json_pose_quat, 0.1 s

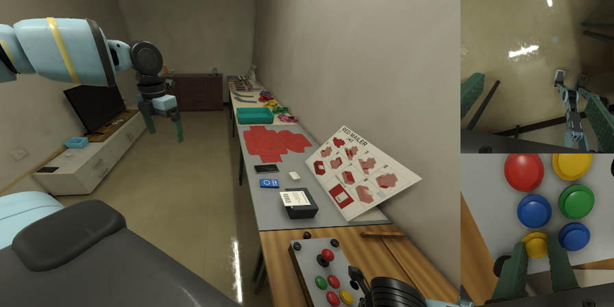R 289 -206 72, -7 -5 -100, 52 -85 1, 22. L 419 424 409, 0 0 -100, 0 -100 0, 110. Base. Camera 124 40 651, 72 37 -59, 45 -89 0
{"right": {"position": [0.289, -0.206, 0.072], "rotation": [0.016, 0.962, 0.270, -0.040], "gripper": 0.022}, "left": {"position": [0.419, 0.424, 0.409], "rotation": [0.001, -1.000, 0.000, -0.002], "gripper": 0.110}, "base": [0.000, 0.000, 0.000]}

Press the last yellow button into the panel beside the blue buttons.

{"right": {"position": [0.291, -0.206, 0.074], "rotation": [0.016, 0.963, 0.266, -0.041], "gripper": 0.012}, "left": {"position": [0.420, 0.424, 0.409], "rotation": [0.001, -1.000, -0.001, -0.002]}}
